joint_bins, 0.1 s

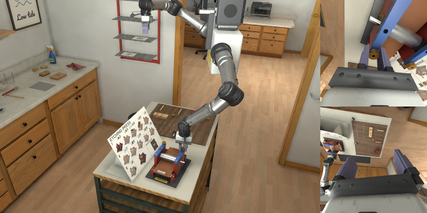R joints 122 21 -99 79 -62 98 -123, 544 -87 699, 0 0 -100, 0 -100 0, 94. L joints -22 83 -27 103 67 -45 105, 265 545 153, 2 0 -100, 99 -14 1, 23. Torso joints 748. Base. Camera 345 1841 1195, 4 -86 -50, -100 -5 1

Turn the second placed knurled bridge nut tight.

128 128 128 128 128 128 128 255 128 128 128 128 128 128 125 0 128 128 128 128
